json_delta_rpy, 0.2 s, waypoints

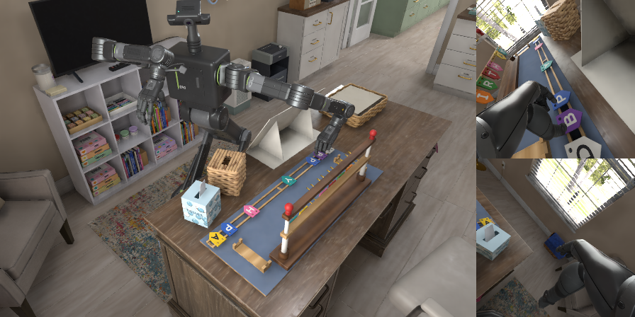R 428 77 1149, 0 0 -100, 100 0 0, 96, tips 15 -12 123, 21 106 124, 4 106 125, -13 107 122, -28 104 102. L -35 643 841, -2 -7 -100, -95 31 0, 31, tips 15 -15 124, 15 -79 126, 7 -44 74, -10 -40 66, -21 -39 60. Base. Camera 1325 866 1838, -70 -35 -62, -43 90 -1

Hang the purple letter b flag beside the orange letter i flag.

{"right": {"position": {"x": 0.1, "y": 0.0, "z": 0.0}, "rotation": {"roll": 0.0, "pitch": 0.1, "yaw": 0.0}}, "left": {"position": {"x": -15.4, "y": -4.1, "z": -3.4}, "rotation": {"roll": -3.3, "pitch": 1.2, "yaw": 0.0}, "grip": 0.32, "thumb": {"thumb_x": 0.2, "thumb_y": -0.1, "thumb_z": 0.0}, "index": {"index_x": 0.0, "index_y": -0.5, "index_z": 0.0}, "middle": {"middle_x": 0.0, "middle_y": 0.2, "middle_z": -0.7}, "ring": {"ring_x": 0.0, "ring_y": 0.1, "ring_z": 0.0}, "little": {"little_x": 0.2, "little_y": 0.0, "little_z": 0.0}}, "base": {"forward": 0.2, "left": -0.1, "turn_left": 0.0}}
